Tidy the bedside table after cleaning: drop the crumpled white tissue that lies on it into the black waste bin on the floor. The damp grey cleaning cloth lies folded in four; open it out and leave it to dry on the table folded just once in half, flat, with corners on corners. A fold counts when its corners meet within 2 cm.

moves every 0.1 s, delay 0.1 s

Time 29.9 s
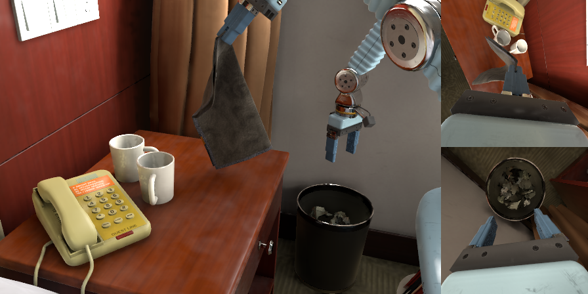C526 R590642529500600501420501440080e622517497 L504544461440579490436459565003e575526401

L492524478503489501500
L493523478502491500500
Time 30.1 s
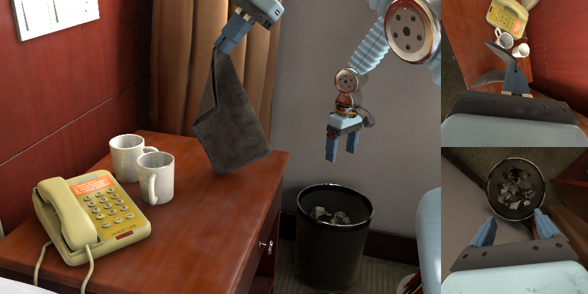C526 R590642529500600501420501440080e622517497 L502549457440579486431458559003e574523398

L495519481498501499500e492487479
L497514485495512498500e493486476
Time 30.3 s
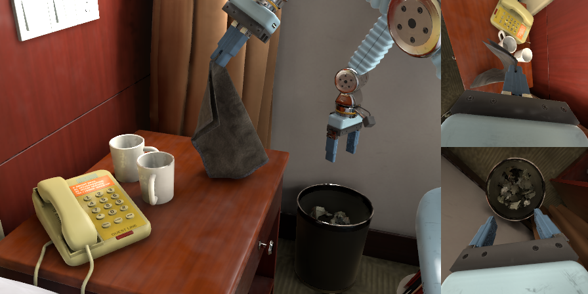C526 R590642529500600501420501440080e622517497 L500555453440579484428457555003e574519394

L497511486494517498500e495485474
L498511485493518498500
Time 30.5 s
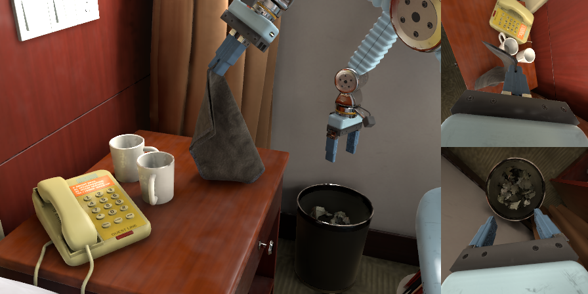C526 R590642529500600501420501440080e622517497 L500557450440579487434461564003e572516388

L498511485493518498500
L498511485492519497500
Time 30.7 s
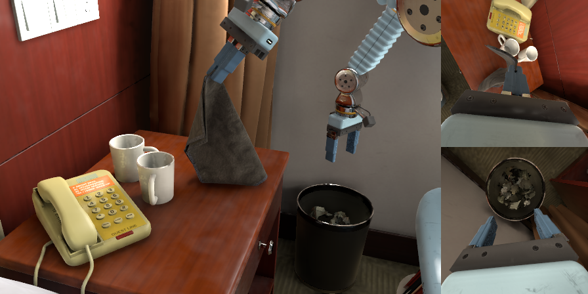C526 R590642529500600501420501440080e622517497 L499560448439579490443465574003e572513383

L498511485493518497500
L499511486493518498500
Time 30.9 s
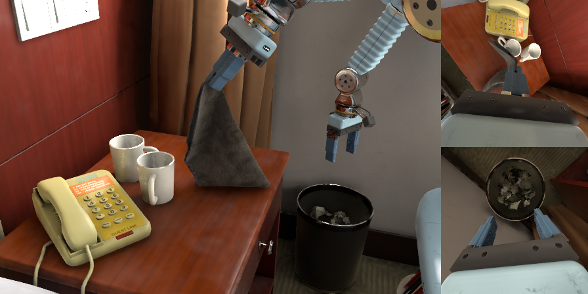C526 R590642529500600501420501440080e622517497 L498563445440580494453471583003e571510378

L499509488494519500500
L499507490494519501500
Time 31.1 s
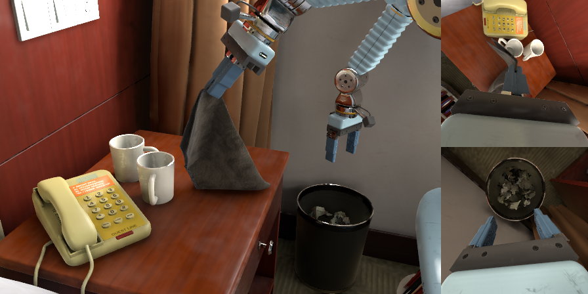C526 R590642529500600501420501440080e622517497 L498565442440580498463475590003e570509374

L499506491495519501500
L499506492496519501500
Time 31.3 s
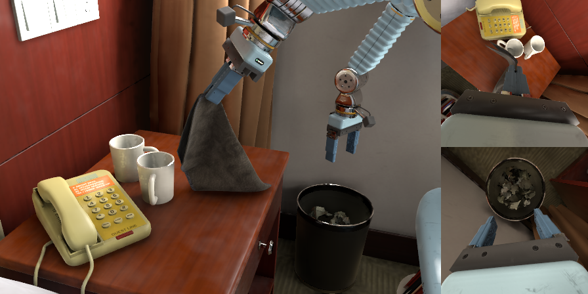C526 R590642529500600501420501440080e622517497 L498567440439580503476479595003e570507369

L499506491496519502500
L500505492495519502500
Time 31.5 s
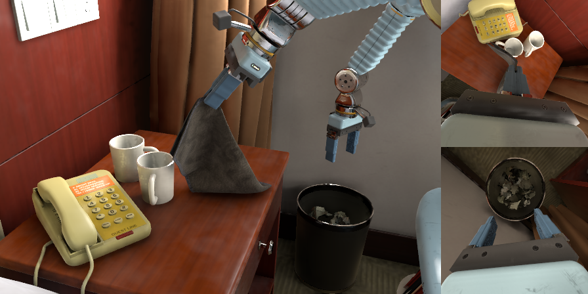C526 R590642529500600501420501440080e622517497 L497569439440579509490481598003e570506365

L500505493495519502500
L499506492496519501500
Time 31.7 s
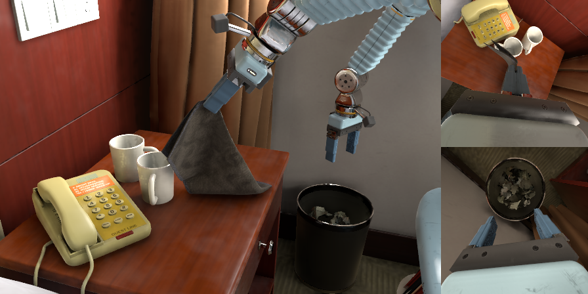C526 R590642529500600501420501440080e622517497 L497570437440579514503485599003e570505361

L500506492496519501500
L500507492496519502500
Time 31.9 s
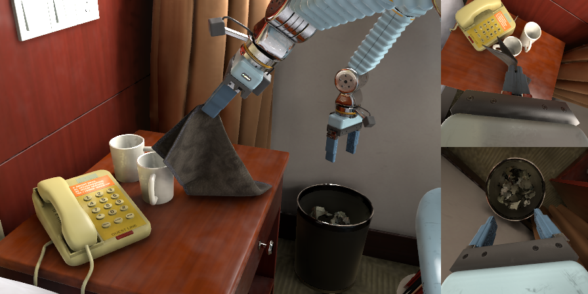C526 R590642529500600501420501440080e622517497 L497572436441579520517488598003e569504357

L499511489497513502500
L498516483499507500500
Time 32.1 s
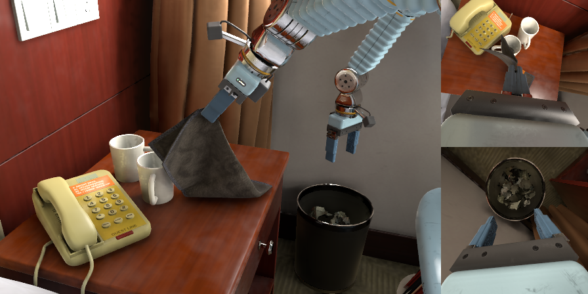C526 R590642529500600501420501440080e622517497 L497574434443578525529492595003e569504354

L496522478
L495526475501499500500
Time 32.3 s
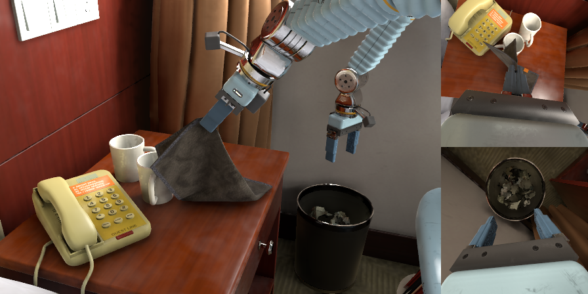C526 R590642529500600501420501440080e622517497 L496578431444579526533492594003e568504351

L495529474502497500500
L495530474502496499500
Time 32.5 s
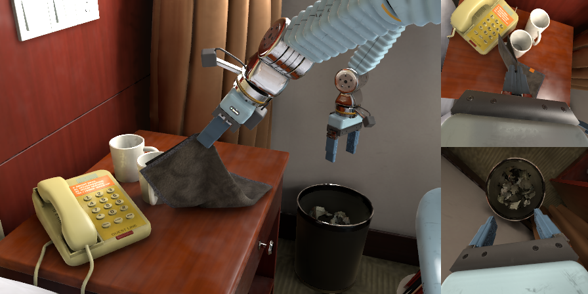C526 R590642529500600501420501440080e622517497 L495584426444578526531491595003e568504349

L497527476502494497500
L499524479503491495500
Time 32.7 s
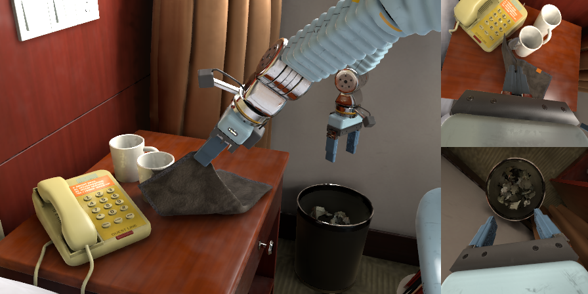C526 R590642529500600501420501440080e622517497 L494590420444579525528489595003e567504348

L500520482505488493500
L501519483506486492500
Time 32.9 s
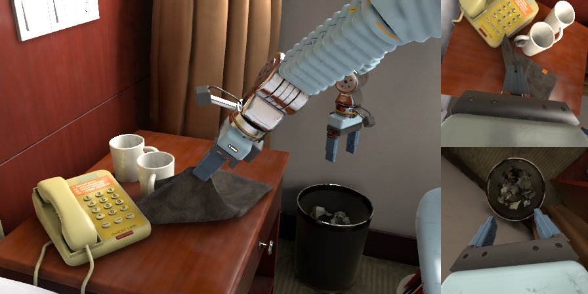C526 R590642529500600501420501440080e622517497 L494595416445580523521486597003e567505348

L503518483507485491500
L504518482507484490500
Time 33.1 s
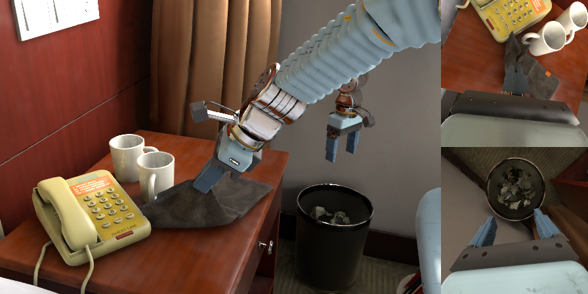C526 R590642529500600501420501440080e622517497 L494599413448582522510481598003e566505348

L505517483507484491500
L506516484507484492500
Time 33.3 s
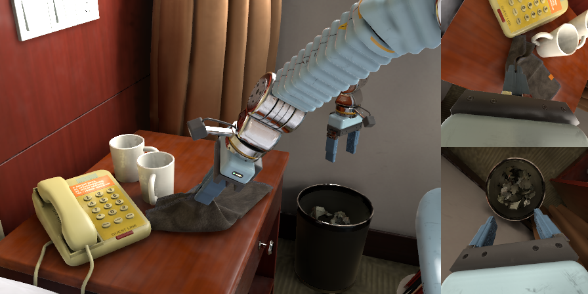C526 R590642529500600501420501440080e622517497 L495603410451585520497475597003e565506347

L506512487508484493500
L505508489509484494500
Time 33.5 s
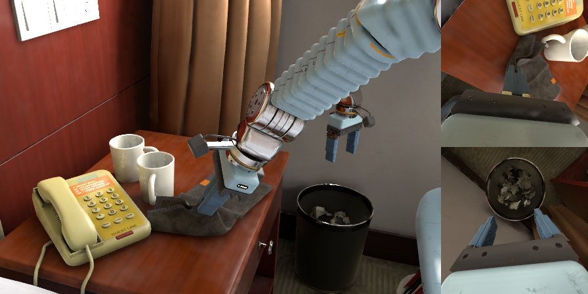C526 R590642529500600501420501440080e622517497 L496607407453586519484471594003e564506347

L505506490510484494500
L506506490510483494500
